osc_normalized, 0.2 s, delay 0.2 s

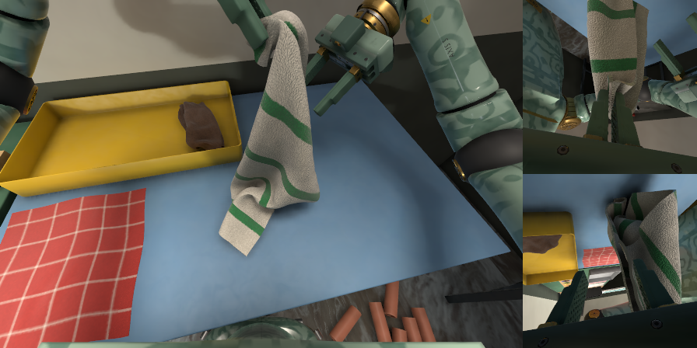R 520 -83 987, -41 65 -65, -85 -53 0, 55. L 442 1 1120, -34 -59 -73, 78 -62 13, 6. Base. Camera 211 0 1203, 57 0 -82, 0 -100 0

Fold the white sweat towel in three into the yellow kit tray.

[-0.061, 0.082, -0.083, 0.000, 0.000, 0.000, 0.17, 0.000, 0.000, 0.000, 0.000, 0.000, 0.000, 0.92, 0.000, 0.000, 0.000]
